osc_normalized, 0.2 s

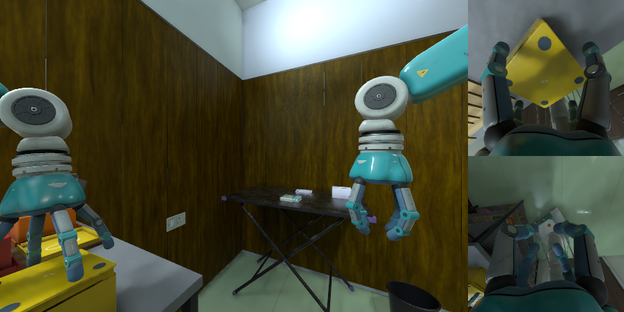R 475 -245 123, -2 4 -100, -99 -15 1, 36, tips 0 -25 123, 25 0 123, 0 25 123, -25 0 123. L 421 258 89, -8 -15 -99, 88 -47 1, 126, tips 0 73 123, 73 0 123, 0 -73 123, -73 0 123. Base. Head 0 0. Camera 168 0 244, 100 0 0, 0 -100 0

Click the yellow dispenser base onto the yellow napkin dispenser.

[0.000, 0.000, 0.000, 0.000, 0.000, 0.000, 0.43, 0.000, 0.000, 0.000, 0.000, 0.000, 0.000, 0.000, 0.000, 0.000, 0.000, 0.000, 0.000, 0.000, -0.005, -0.060, 0.000, 0.000, 0.000, -1.00, 0.000, 0.000, 0.000, 0.000, 0.000, 0.000, 0.000, 0.000, 0.000, 0.000, 0.000, 0.000, 0.000, 0.000, 0.000, 0.000, 0.000]
